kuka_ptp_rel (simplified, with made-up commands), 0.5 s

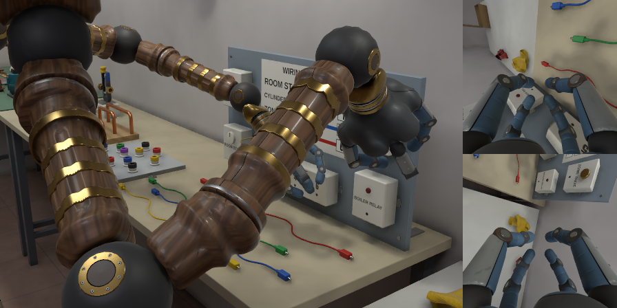R joints 107 61 -72 129 79 -72 42, 567 -521 345, 72 24 -66, 66 -53 53, 37, tips 0 -28 179, 28 0 178, 0 28 178, -28 0 178. L joints 27 80 -106 95 95 -27 24, 698 -164 146, 13 -74 -66, -78 34 -53, 37, tips 0 28 178, 29 0 179, 0 -29 179, -28 0 179. Torso joints 408. Base. Camera -176 -1100 632, 54 78 -30, 82 -57 -1

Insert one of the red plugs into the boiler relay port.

R: PTP_REL {A1 0.11, A2 -0.09, A3 -0.09, A4 0.12, A5 -0.08, A6 0.01, A7 -0.01}
R: GRIP(37.4)
L: PTP_REL {A1 -6.08, A2 -7.30, A3 4.96, A4 -12.06, A5 9.64, A6 -7.44, A7 -20.10}
L: GRIP(37.5)
SET_torso({t1 1.0})
